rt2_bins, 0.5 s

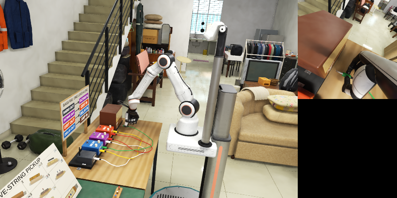R 551 -203 40, 20 25 -95, -1 -97 -26, 0, tips 24 52 154, 26 80 157, 9 64 89, -15 60 80, -31 59 72. Base. Camera 131 1516 910, 13 -94 -33, -98 -16 6

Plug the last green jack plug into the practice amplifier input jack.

0 136 129 125 127 129 130 255 127 120 132 126 135 132 128 128 127 128 129 126 128 128 128 128 128 128
